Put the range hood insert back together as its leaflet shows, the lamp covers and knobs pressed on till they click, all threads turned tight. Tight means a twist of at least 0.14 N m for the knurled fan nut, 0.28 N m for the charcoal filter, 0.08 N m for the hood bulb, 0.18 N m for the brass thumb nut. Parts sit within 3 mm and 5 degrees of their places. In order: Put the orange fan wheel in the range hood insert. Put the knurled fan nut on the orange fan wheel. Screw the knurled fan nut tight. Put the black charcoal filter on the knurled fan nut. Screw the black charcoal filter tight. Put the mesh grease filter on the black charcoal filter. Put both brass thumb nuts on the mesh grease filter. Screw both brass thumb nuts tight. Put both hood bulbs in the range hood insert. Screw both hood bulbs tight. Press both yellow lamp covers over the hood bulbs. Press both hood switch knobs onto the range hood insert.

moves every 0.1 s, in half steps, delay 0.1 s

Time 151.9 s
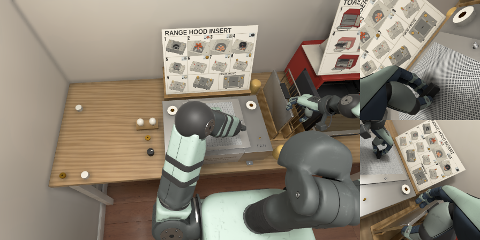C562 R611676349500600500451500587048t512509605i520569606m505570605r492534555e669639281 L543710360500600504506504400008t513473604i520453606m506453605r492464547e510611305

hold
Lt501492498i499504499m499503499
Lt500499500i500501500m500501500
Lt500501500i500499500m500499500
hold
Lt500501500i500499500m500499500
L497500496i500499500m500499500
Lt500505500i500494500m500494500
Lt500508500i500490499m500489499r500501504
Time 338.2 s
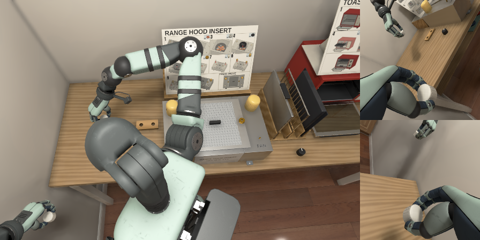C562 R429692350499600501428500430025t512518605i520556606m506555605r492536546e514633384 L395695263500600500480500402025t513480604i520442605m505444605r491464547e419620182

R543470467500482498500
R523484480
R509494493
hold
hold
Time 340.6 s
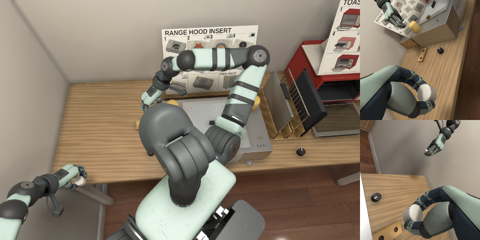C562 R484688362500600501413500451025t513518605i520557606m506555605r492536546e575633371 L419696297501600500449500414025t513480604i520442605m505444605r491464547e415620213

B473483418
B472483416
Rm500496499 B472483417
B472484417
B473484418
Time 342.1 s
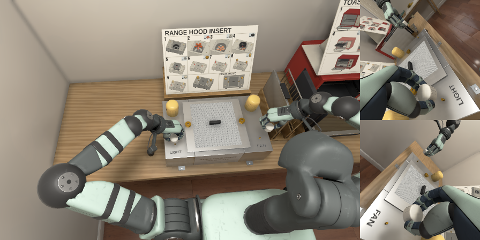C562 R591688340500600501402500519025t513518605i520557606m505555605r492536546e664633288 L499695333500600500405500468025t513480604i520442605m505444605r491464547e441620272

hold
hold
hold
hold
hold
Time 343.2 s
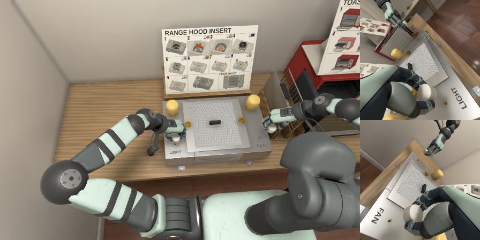C562 R591688340500600501402500520025t512518605i521557606m505555605r492536546e665633287 L499696334500600500405500468025t513480604i520442605m505444605r491464547e441620273

R491532507 L496528501
R491554507 L494534503
R494564503 L494528503
R500558498 L496516501
R501542496 L500504498502500502500
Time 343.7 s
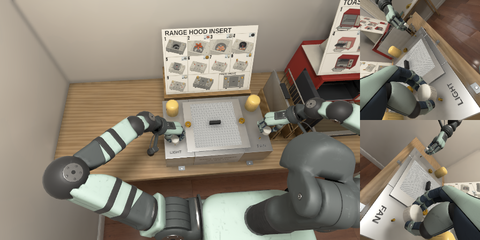C562 R590700342501600500402500520025t512518605i521557606m505555605r492536546e664635292 L498702335500600499405500468025t513480604i520442605m505444605r491464547e440622276

R499520496 Li499509498m500505499
R500506498 L499498496
hold
L500500498
R500502498 L500502498
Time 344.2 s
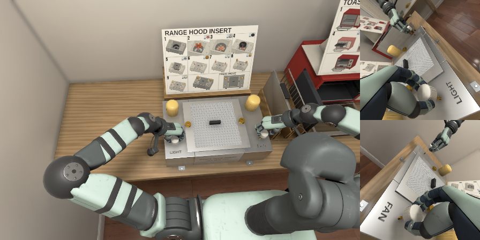C562 R590704342500600501402500520025t512518605i521557606m505555605r492536546e664636293 L498702335500600500405500468025t512480604i520442605m505443605r491464547e441622276

R502514498498500502500 L500514500498500502500
R502526498496500503500 L500528500495500505500
R502530500 L500532502495500507500
R500528500 L500530502
R500522498 L500524498
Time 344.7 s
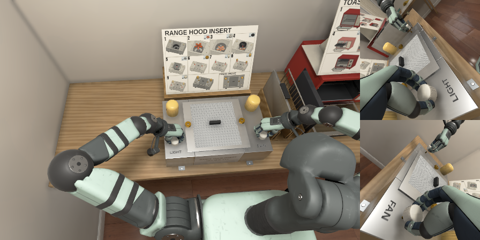C562 R590710342499600499402499520025t512518605i521557606m505555605r492536546e664638295 L498708335496600497405495468025t512480604i520442605m505443605r491464547e443622281

R499516496t502513497 L499518496
R499508496
Rt503515497i498491497m500495498 L500502498
R499506496498500500500t503516496i498490497m500494498 Lt503486497m500506498
Rt503518496i498490497
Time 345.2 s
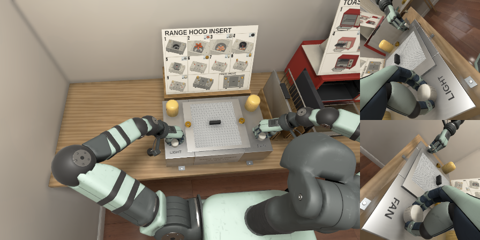C562 R590712342499600499402499520024t512518604i520555605m505555605r492536546e664639296 L498711335496600498405496468025t512480604i520442605m505443605r491464547e442623283

L500500498
R500504498
R500502500
hold
R497504496
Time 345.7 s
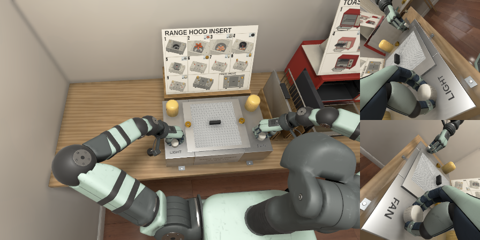C562 R590712342499600499402499520024t512518604i520555605m505555605r492536546e664638296 L498711335496600498405496468025t514480605i520442605m505444605r491464547e442623283

hold
R499502494
Rt502513498i499492498m501496499
R501498494
R503498495t502513497 Lt500485496m500505498
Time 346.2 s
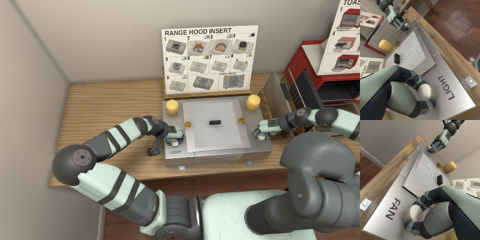C562 R589712342499600498402499520025t513518605i520556606m505555605r492536546e664639296 L498712335496600497405496468025t514480605i520442605m505444605r491464547e442623283

R503498495
R503498495t502515496i498490497m500495498
R504498497t502516496i498489497m499494497
Rt502517496i498488497m499493497
R504500499t502516496
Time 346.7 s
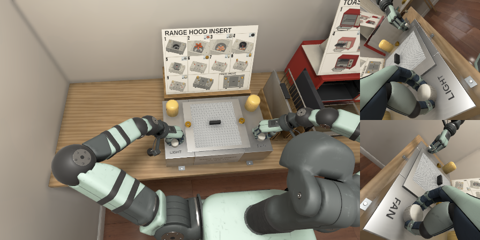C562 R590712342498600499402499520024t513519604i520557606m505556605r492536546e664639296 L498712335496600498405496468025t512480604i520442605m505443605r491464547e442623283

R502500502
hold
R500498500
R498498500
hold
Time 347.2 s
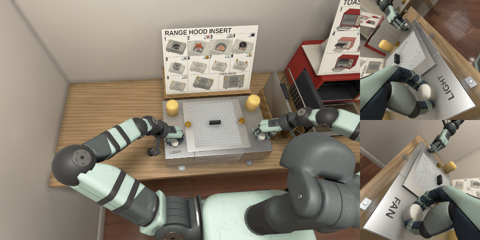C562 R590712342499600498402499520024t514519605i520557606m505556605r492536546e664639296 L498712335496600498405496468025t512480604i520442605m505443605r491464547e442623283

R498500498t499511498i499490497m501495499
hold
R499500496 Lt503486496i498510497
R501498496t500513497
hold
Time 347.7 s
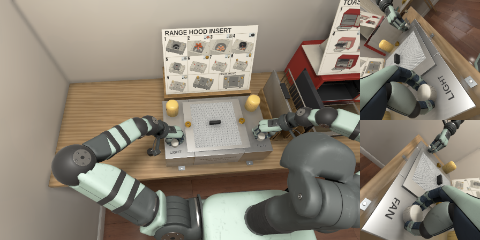C562 R590713342499600498402499520025t512518605i520556606m506555606r492536546e664639296 L498712335496600498405496468025t513480604i520442605m505444605r491464547e442623283

R502500498
R502500498
hold
hold
R500506498t503520495i498488497m499492497r500500501 L500506498t502476493i499514496m500509497r500500501
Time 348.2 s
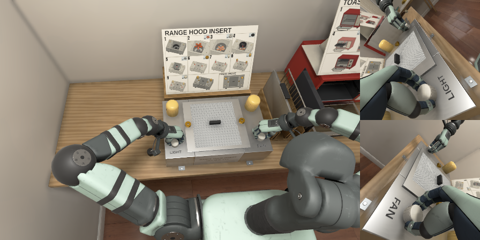C562 R590713342499600498402499520025t512518605i520556606m506555606r492536546e664639296 L498712335496600498405496468025t514480604i520442605m505444605r491464547e442623283

R500512498t504529490i497483494m499488494 L500512498t503464485i498520493m500515494
R500514498m499487494 L500514498t503463483i498521492m500516493
R500512498t504530490i497482494 L499514496t504463483i497522492m499516493
R500516500t504533487i497481493m499486494 L499518496m499517493r500500499
R500520500t504537484i497480492m499485493 L499520496
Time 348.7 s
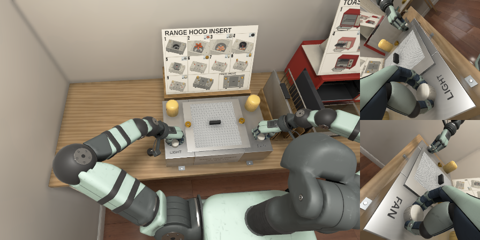C562 R589714342498600499402498520023t513519605i520555606m505554605r492536547e664639297 L498713335496600498405496468021t511478604i522444605m505445605r491464548e442624284

R502520500t505540481i497478491m499484493 L498520498
Ri497479492m500483492 Lt506463482i496518494m500517492
Rt505539482m500483492
hold
hold
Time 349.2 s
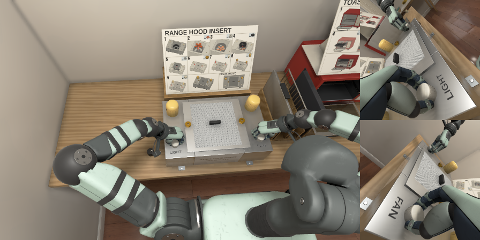C562 R589715342498600499402498520023t513519604i517555606m506554604r492536547e663639298 L498713336497600499405497468021t512478604i522444605m507445604r491464547e442624285

R502514500 L499514494
R502508500 L499510494
R502504500 L499506494
R502502500 L499500494
R502498500 L499496494
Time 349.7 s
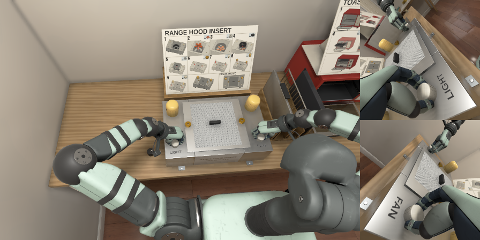C562 R589715342499600499402499520023t513519604i516556606m505554604r492536547e663639297 L498713336497600498405496468021t512478604i522444605m507445605r491464547e442624284

R502494500 L499494494
hold
L501494494
hold
hold
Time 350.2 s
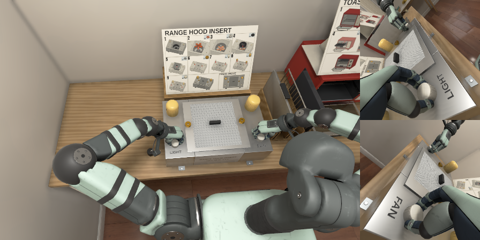C562 R590714342499600498402499520023t514519604i516556606m505554605r492536547e664639297 L498713336497600498405496468022t512478604i522443605m507444605r491464547e442623283

L501496494
R500498498t502531489i501481493m499486494 L501498494t504472489i496515495m498515493
Rt500511498i501494499m500495499 Lt501490498i499505499m499505498
Rt500499500i499500500m501500500 Lt500501500i500499500m500499500
Ri498501500m501501500 L499498496
Ri498501500 Li500499500m501499500
Rt500500499m500501500 Lt501500500i500499500m501499500
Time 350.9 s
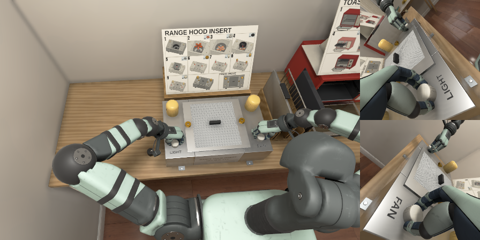C562 R589714342499600498402499520028t514516605i516558606m505555605r492536547e664639297 L498713335496600498405496468026t511481604i522441605m507443606r491464547e442623284

Rt500498499i499503499m500503499 Lt501502500i500497500m501497500
Rt499495499i500506499m500508499r500499502 Lt501506500i499493500m500493500r500501502
Rt499493500i501508499m500510500r500499504 Lt501509500i499491500m499490500r500501504
Ri501508500m500510501r500499504 Lt501508500i498492500m498491500r500501504
Rt499497501i501505500r500499505 Li499496500m498495500r500501505
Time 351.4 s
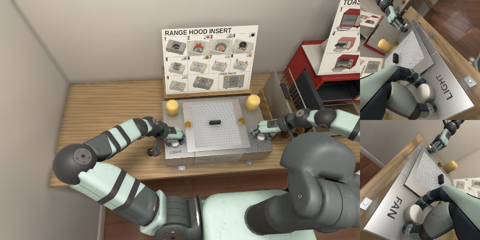C562 R589714342499600498402499520043t513510604i517566605m505566605r492535551e664639297 L498713335496600498405496468044t512488605i521432605m506432606r492465550e442623284

Ri503503500r500499504 Lt500502500i499500500r500501504
Rt500501500i503501500r500499503 Lr500501504
Rt500501500r500500502 Lm500501500
hold
hold
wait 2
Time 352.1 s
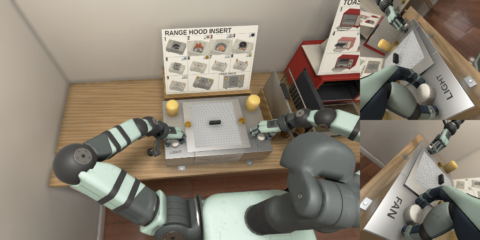C562 R590714342499600498402499520046t513510605i520569605m505568605r492534555e664639297 L498713335496600498405496468046t513491605i520432605m505432606r492466555e442623284

R502476498500502500500 L500472498500496500500
R504450501500506500500e505494483 L494442503500490500500
R514424510502520500500 L478416516502468500500
R527410520500538500500 L458406531504446499500e488488435
R541404532500552500500 L442406543504430497500e467520444
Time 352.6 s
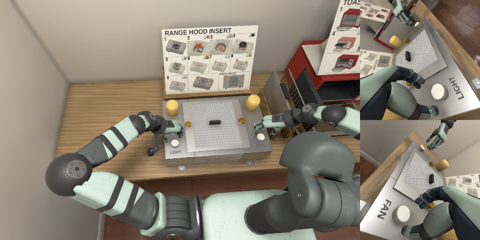C562 R593700345499600499406499534046t513510605i520569605m505569605r492534555e666637290 L494698339497600498415496448046t513490605i520432605m505432606r492466555e441620273

R551406541500560498500e508492472 L431412553504422497500e461540468
R556410548500564498500e504500489 L429422554504426497500e478528487
R559412552500566498500e498496500 L437432550502438498500e496508501
R556420546500556498500e489482506 L453448538502456500500e504500510
R548430537500544498500e485476508 L468462525500472502500e502500514
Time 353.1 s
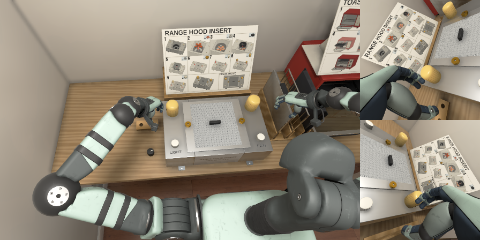C562 R607677357499600500438500578046t513510605i520569605m505569605r492534555e666635287 L478678352501600500458500409046t513490605i520432605m505432606r492466555e436625268

R537446529500532500500e485478508 L481478511500486502500
R525462520500522500500e487482508 L492492503
R514478510
R504490501502504498500 L500500498500500500500
R502498498
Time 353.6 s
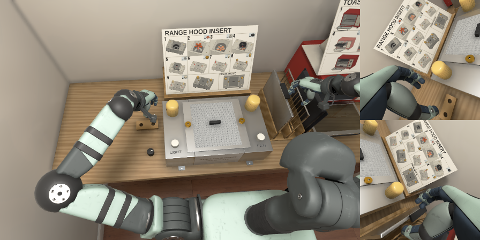C562 R613668362499600500452500588046t513510605i520569605m505569605r492534555e664631288 L475676354500600500464500407046t513490605i520432605m505432606r492466555e436625270

hold
hold
hold
hold
hold
